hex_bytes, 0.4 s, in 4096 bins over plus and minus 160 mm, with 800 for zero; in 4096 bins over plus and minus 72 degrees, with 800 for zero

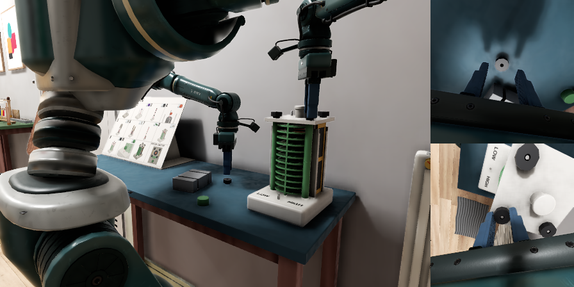R 214 41 617, 0 100 0, 14 0 99, 24. L 39 235 842, 0 100 0, -14 -1 -99, 46. Base. Camera 285, 0 18 98, 100 0 0

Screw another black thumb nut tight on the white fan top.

800800800800800800AD88017F2925800800800957800800800
